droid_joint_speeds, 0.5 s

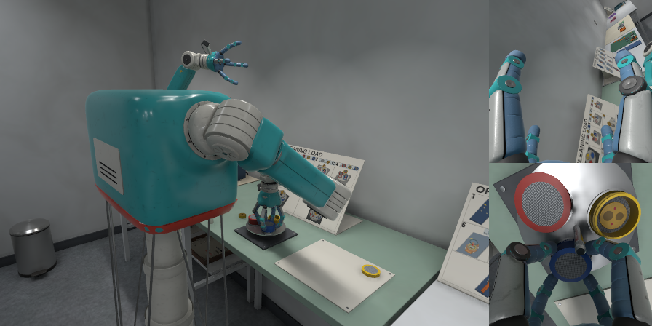R joints 50 23 -65 99 -125 94 -34, 366 -61 58, -1 1 -100, 37 -93 -2, 51, tips 0 -31 123, 31 0 122, 0 33 122, -33 0 122. L joints 53 57 3 113 -71 60 -94, 432 189 614, 37 -93 -7, -93 -37 5, 126, tips 0 73 123, 73 0 123, 0 -73 123, -73 0 123. Torso joints 576. Base. Camera -322 -720 532, 64 73 -26, 75 -66 0

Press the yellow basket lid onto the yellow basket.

[0.02, 0.07, 0.03, 0.11, 0.02, 0.03, 0.03, 0.52, 0.000, -0.008, 0.000, 0.009, 0.000, 0.001, 0.000, 0.004, 0.001, -0.006, 0.000, 0.001, 0.00, 0.00, 0.00, 0.00, 0.00, 0.00, 0.00, 0.00, 0.000, 0.000, 0.000, 0.000, 0.000, 0.000, 0.000, 0.000, 0.000, 0.000, 0.000, 0.000, 0.000, 0.000, 0.000, 0.000]
